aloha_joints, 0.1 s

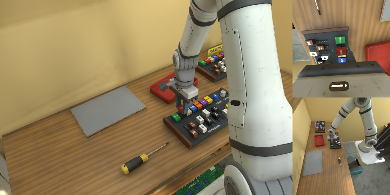R joints 22 31 122 0 27 -112, 470 -168 926, 0 0 -100, 100 -1 0, 31. Torso joints 567. Base. Camera 3 267 1541, 65 -38 -66, -55 -83 -6
[0.391, 0.541, 2.124, 0.006, 0.474, -1.954, 0.28, 0.567, 0.000, 0.000, 0.000]

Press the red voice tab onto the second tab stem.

[0.389, 0.555, 2.124, 0.007, 0.460, -1.956, 0.00, 0.567, 0.000, 0.000, 0.000]
